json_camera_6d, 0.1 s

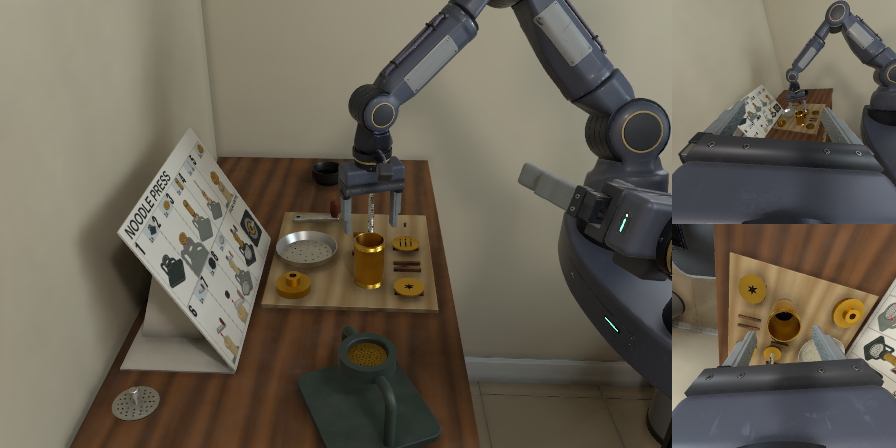R 64 -2 1193, 1 87 49, -96 14 -24, 80. L 234 -37 615, -39 -39 83, 88 9 46, 110. Base. Camera 731, 0 -87 -50
{"right": {"position": [0.064, -0.002, 1.193], "rotation": [0.280, 0.474, -0.835, -0.960, 0.143, -0.241], "gripper": 0.080}, "left": {"position": [0.234, -0.037, 0.615], "rotation": [0.259, -0.914, -0.311, 0.884, 0.095, 0.458], "gripper": 0.110}, "base": [0.000, 0.000, 0.000]}

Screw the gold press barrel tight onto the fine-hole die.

{"right": {"position": [0.064, 0.019, 1.205], "rotation": [0.280, 0.474, -0.835, -0.960, 0.143, -0.241], "gripper": 0.080}, "left": {"position": [0.234, -0.037, 0.615], "rotation": [0.258, -0.914, -0.312, 0.884, 0.094, 0.457], "gripper": 0.110}, "base": [0.000, 0.000, 0.000]}
